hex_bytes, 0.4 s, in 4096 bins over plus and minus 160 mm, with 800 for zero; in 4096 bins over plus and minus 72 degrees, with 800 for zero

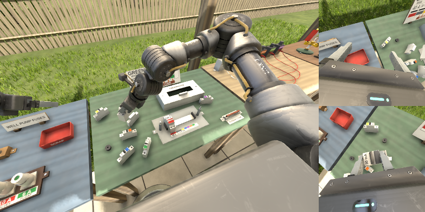R -161 404 350, -60 77 21, 34 0 94, 44. L -482 348 320, 9 77 64, 99 0 -14, 110. Base. Head -20 49. Camera 1453, 0 75 66, 100 0 0

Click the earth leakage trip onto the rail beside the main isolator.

6779816166007FFA75AF2800800800800800800000800800800800800
